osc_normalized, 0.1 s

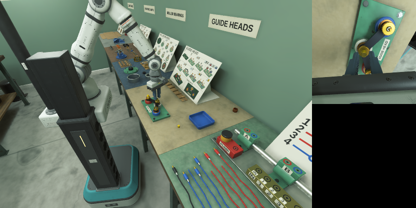R 9 -440 92, 0 0 -100, -62 78 1, 22. Base. Camera -805 -400 637, 80 -3 -59, -8 -99 -6

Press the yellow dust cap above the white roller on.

[0.003, -0.001, -0.030, 0.000, 0.000, 0.000, 0.60, 0.000, 0.000, 0.000]
